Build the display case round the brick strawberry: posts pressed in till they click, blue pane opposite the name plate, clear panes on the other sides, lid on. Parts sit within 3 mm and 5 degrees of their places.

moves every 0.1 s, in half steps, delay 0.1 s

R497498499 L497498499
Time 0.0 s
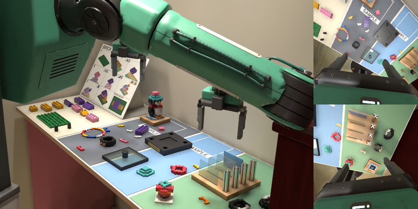C519 R542620528500600500588500452110e560561436 L471607623500600499588499452110e377549618

B501504499
B505514496
B511527491
B516538487
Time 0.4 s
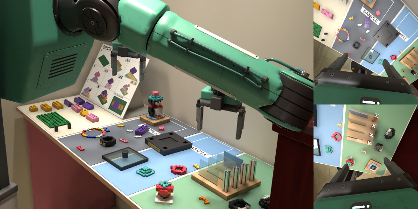C519 R541620529499600500587501451110e558561437 L470607625500600500587500451110e376549620

B519547485
B522553484
B522554483
B521551483
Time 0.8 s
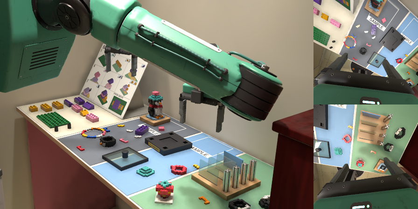C519 R528620542500600500585500447110e543562448 L461607641500600499585499447110e369549638

B519546485
B515538487
B511527491
B506514496
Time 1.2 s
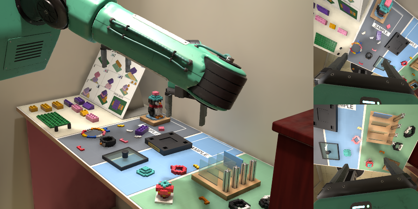C519 R518620553500600499583500444110e527561458 L456607655500600499582499443110e363549657

hold
hold
hold
hold
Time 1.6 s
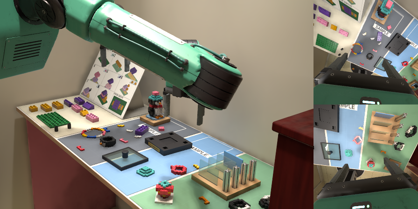C519 R517620553500600500582500443110e525561460 L456607655500600499582500443110e362549660

hold
hold
hold
hold
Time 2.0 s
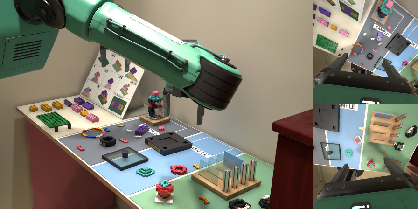C519 R517620554500600500582500443110e525561461 L455607656500600499582499443110e362549660

hold
L496498501
R494502496500506500500 L485498512500496500500
R492510490500512500494 L472498523500494500500
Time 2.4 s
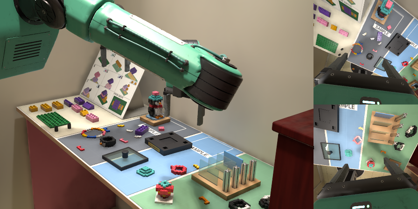C519 R517620553499600500582500443110e525561460 L455607656500600499583500444110e362549660

R488516483500520500500 L457498535500490500500
R485522476500526500496 L445496547500486500500
R484526472499530498500 L437496556499484498500
R482528468499534498495 L432498560499482498500
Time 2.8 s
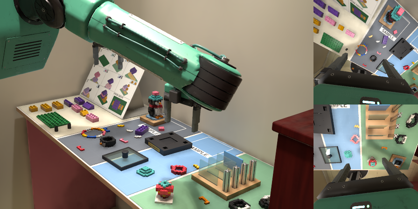C519 R515625549499600500571500430100e524561457 L446607665500600499587500451110e354549662

R483530470500536500500 L434498558500484500500e448490508
R484532467500536500495 L440496553500486500500
R484532467500534500500 L449496546500486500500
R483532470500534500495 L455498540500488500500
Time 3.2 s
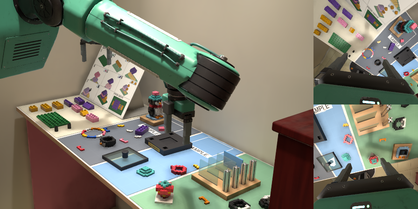C519 R512632542500600499550500413090e522559452 L432607678501600499592499462110e341548664

R483532470500536500500 L462498535500490500500
R484532467500536500496 L468500529500492500500
R485534469500534500500 L473498520502494499500
R485534469500534500496 L481498513502496499500
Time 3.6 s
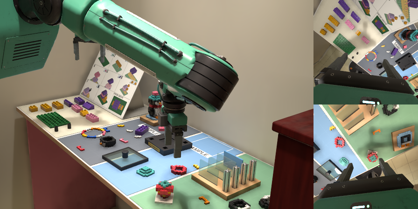C519 R508640536499600499524500403081e520557448 L425607685501600499595499469110e334547664

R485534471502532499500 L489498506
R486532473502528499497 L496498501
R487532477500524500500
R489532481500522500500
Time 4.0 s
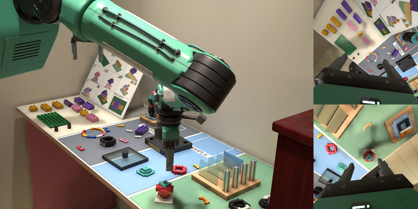C519 R506648530500600500501500400074e518557444 L423607686501600500595499470110e332547664

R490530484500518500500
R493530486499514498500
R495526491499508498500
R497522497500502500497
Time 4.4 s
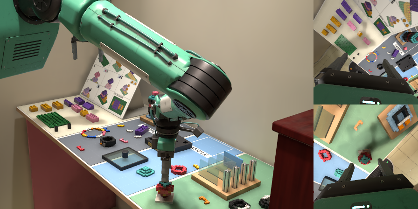C519 R504655527500600500488500401074e516560443 L423607686501600500595499470110e332547664

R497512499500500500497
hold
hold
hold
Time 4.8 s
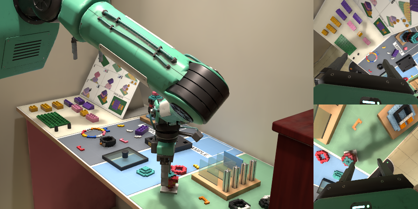C519 R504657527500600500488500401071e515562443 L423607686501600500595499470110e332547664

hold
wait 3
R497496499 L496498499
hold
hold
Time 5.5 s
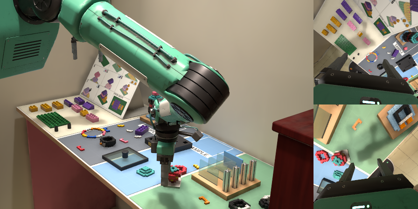C519 R504657527500600500488500401071e515562443 L423606686501600500595499470110e332547664

hold
R504492518500502500500 L497498499
R510486539
R516480562500504500500e493554534 L497498499
R521480577500506500500
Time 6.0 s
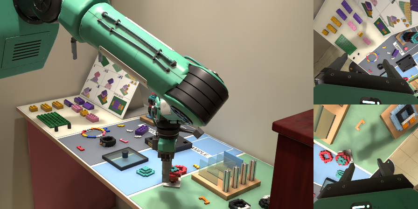C519 R505656531500600500487500401071e515565445 L423606686501600500595499470110e332547664

R521488582500506500500
R519500576500504500500
R511514547
R504524516
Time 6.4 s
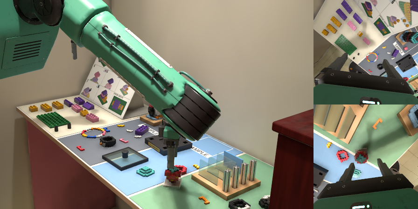C519 R510654548499600500483499401071e514578457 L423606686501600500595499470110e332547664

R500518500
R499504498
hold
hold
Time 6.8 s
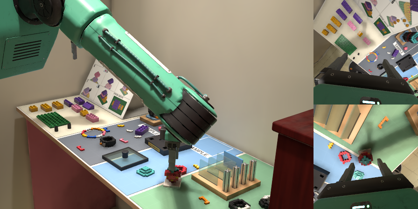C519 R511657550500600500483500401071e513581459 L423606686501600500595499470110e331547664

R498512501
R498528501502502499500
R497538499
R497538499
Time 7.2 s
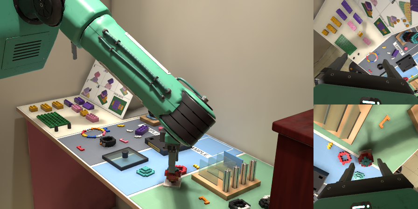C519 R511660551500600500483500402071e512582460 L423606686501600500595499470110e332547664

R499536498
R499528498
R497516499
hold
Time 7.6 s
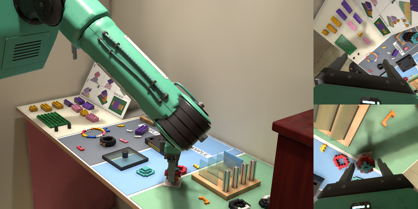C519 R511668551500600500482500402071e510585461 L423606686501600500595499470110e332547664

hold
R499496498500500500495
R499498498
hold
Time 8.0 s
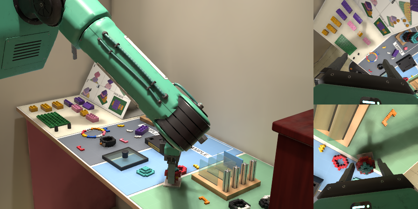C519 R511669551500600500482500402066e510585461 L423606686501600500595499470110e331547664

R497498499500500500495
hold
R499498498500500500495
hold
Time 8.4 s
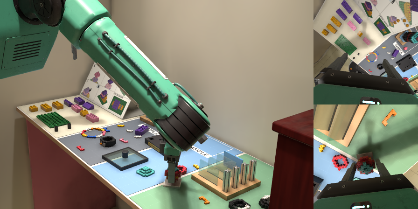C519 R511669551500600500482500402056e510585461 L423606686501600500595499470110e332547664

R498498501500500500495
R498498501
R497498499500500500495
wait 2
R499494498
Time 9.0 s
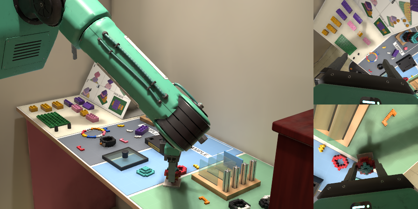C519 R511669551499600500482500402052e510585461 L423606686501600500595499470110e332547664

R500480500
R499464504
R499448526500508500500
R499440549500516500500e500518536
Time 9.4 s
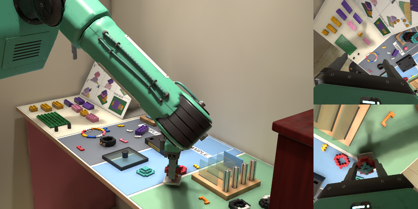C519 R511665551499600500482500402052e511584461 L423606686501600500595499470110e332547664

R497450575500524500500
R498464594500530500500
R498478601500532500500
R497486603500534500500
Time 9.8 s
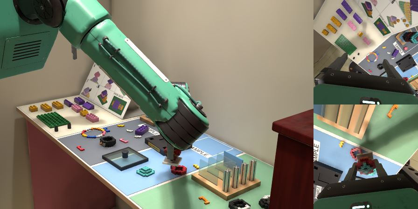C519 R511655567499600500465500406052e510590473 L423606686501600500595499470110e332547664

R497490603502534499500
R499492603501532497500e475532607
R499496603499534498500e470526611
R498496601500534500500
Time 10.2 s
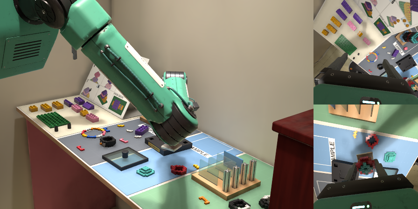C519 R511653590499600500443500418052e506598496 L423606686501600500595499470110e331547664

R498498596502530499500
R498502588502528499500
R499506575502524499500
R498508565502522499500
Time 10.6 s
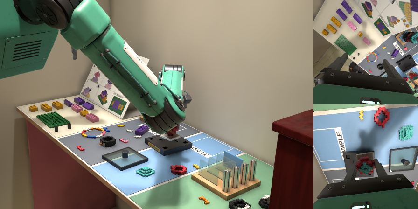C519 R510653612499600500425499434052e500599518 L423606687501600500595499470110e331547664

R499514549502516499500e493482558
R500520534500512500500e497484544
R502524516e493494528
R499522503502502499500e492500513
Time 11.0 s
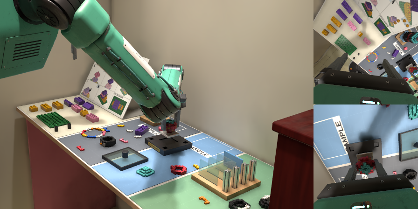C519 R510657624499600500417499445052e498597530 L423606687501600500595499470110e331547664

R499510498
R499502496
hold
hold
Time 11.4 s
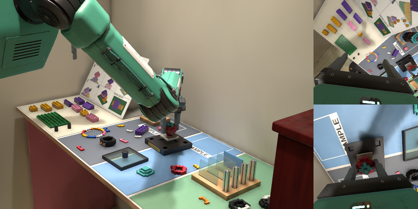C519 R510660624499600501416500446052e497597531 L423606686501600500595499470110e331547664

R497504499
R495510498499500498500
R495514498
R497512499
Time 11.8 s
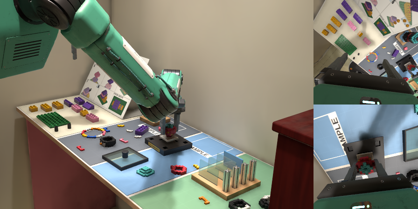C519 R509661624500600500416500446052e496597531 L423606687501600500595499470110e331547664

R499512498
R499510498
R499506496
hold
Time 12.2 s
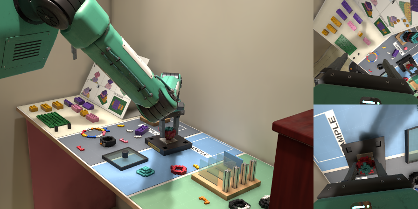C519 R509664625500600500416500445052e496598532 L423606687501600500595499470110e331547664

hold
hold
R499502498500500500514
hold
hold
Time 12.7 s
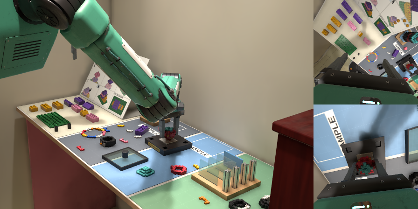C519 R509665624500600500416500445064e496598532 L423606687501600500595499470110e331547664

hold
R499486498
R499470496
R501452496
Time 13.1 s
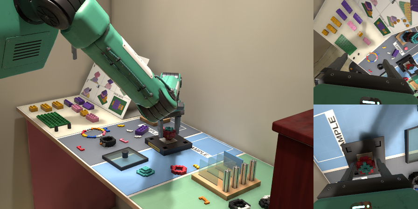C519 R509663625500600500416500445066e496597532 L423606687501600500595499470110e331547664

R504434494
R520430478500498500496e524490485
R544446450e531492461
R562464431501498502496e537490444
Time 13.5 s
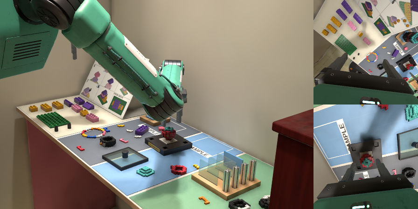C519 R512650621501600500417501445062e500596529 L423607687501600500595499470110e331547664

R568478424e536488440
R570486422498498501496e533486439
R568490423e532484440
R568490424500498500496e530484440
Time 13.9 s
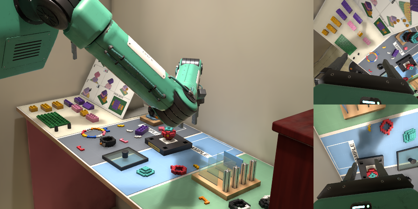C519 R527646605500600500417500444054e508593514 L423606686501600500595499470110e331547664

R568490424e526482442
R570492422500498500495e523480445
R570492422
R568492423500498500496
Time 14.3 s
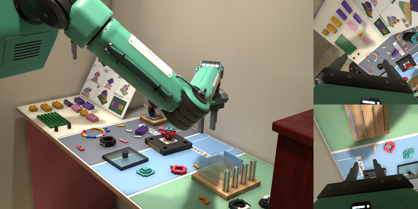C519 R543644588500600500418500442045e514589500 L423606686501600500595499470110e331547664

R567490425
R567492425499498498496
R567494425e512480462
R564494428500498500497e510482469
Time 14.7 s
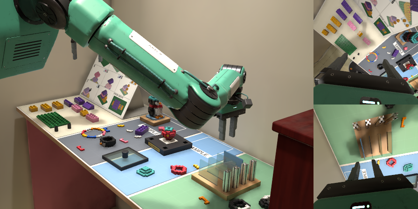C519 R559643572500600500419500441037e519583487 L423606686501600500595499470110e331547664

R559498432e510482473
R553500441
R545506448
R534512458499498498496
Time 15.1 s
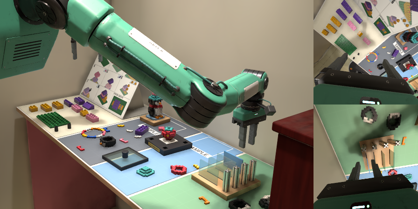C519 R570643559500600500420500441034e521579479 L423606686501600500595499470110e331547664

R526518467
R516520479
R506520492
R497514499
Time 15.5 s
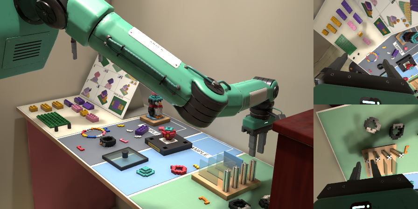C519 R577648552500600500420500440030e521578477 L423606686501600500595499470110e331547664

R496506499
hold
hold
hold
hold
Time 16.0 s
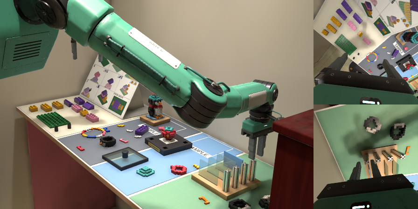C519 R577650552500600500420500440030e521578478 L423606686501600500595499470110e331547664

R494508502
R489522506499500503500
R491532503
R494534500
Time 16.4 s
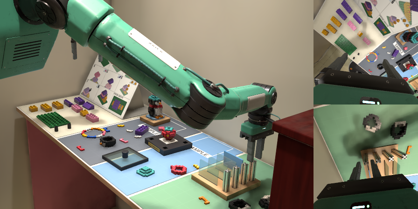C519 R576654553499600500420499440030e520579479 L423606686501600500595499470110e331547664

R496532499
R497526499
R497512499
hold
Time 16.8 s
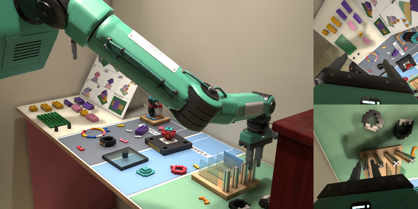C519 R576660552499600499420499440030e519582482 L423606686501600500595499470110e331547664

hold
R497496499500500500470
hold
hold
hold
